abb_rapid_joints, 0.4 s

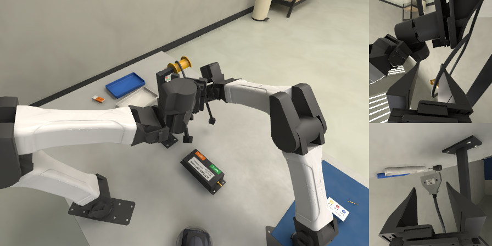R joints 37 40 79 14 38 -38, 433 130 81, -11 90 -42, -99 -14 -3, 66. L joints 56 -17 131 -14 140 8, 373 66 237, 99 -9 -12, 9 100 0, 44. Camera -84 13 641, 63 11 -77, 17 -99 0
T_ROB_R: MoveAbsJ [37.1,40.0,78.7,14.1,38.0,-37.9], vmax, fine, tool0;
T_ROB_R: g_MoveTo 66.1;
T_ROB_L: MoveAbsJ [55.7,-16.7,130.6,-13.5,140.0,8.0], vmax, fine, tool0;
T_ROB_L: g_MoveTo 44.4;

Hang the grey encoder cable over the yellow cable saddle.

T_ROB_R: MoveAbsJ [37.1,40.0,78.8,14.1,38.3,-37.9], vmax, fine, tool0;
T_ROB_R: g_MoveTo 65.6;
T_ROB_L: MoveAbsJ [55.8,-16.8,130.5,-13.4,139.6,7.8], vmax, fine, tool0;
T_ROB_L: g_MoveTo 63.2;
